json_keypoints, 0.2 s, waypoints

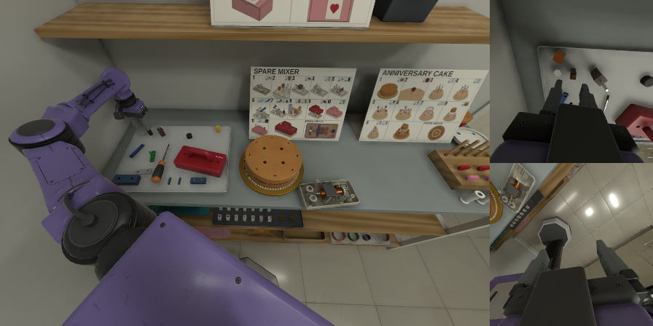R 341 -319 375, 0 0 -100, 0 -100 0, 94. L 380 729 71, 0 -1 -100, 39 -92 0, 36. Base. Head 31 55. Camera 112 38 624, 49 29 -82, 52 -86 0
{"right": {"points": [341.4, -318.7, 495.1, 341.5, -261.7, 375.1, 341.4, -375.7, 375.1]}, "left": {"points": [380.0, 729.6, 191.1, 390.5, 703.2, 71.2, 368.6, 754.5, 71.0]}, "base": [0.0, 0.0, 0.000], "head": [0.542, 0.962]}

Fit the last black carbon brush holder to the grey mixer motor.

{"right": {"points": [341.3, -319.3, 495.0, 341.3, -262.3, 375.0, 341.3, -376.3, 375.0]}, "left": {"points": [379.6, 729.0, 187.9, 390.5, 703.3, 67.9, 368.6, 754.6, 67.9]}, "head": [0.539, 0.962]}
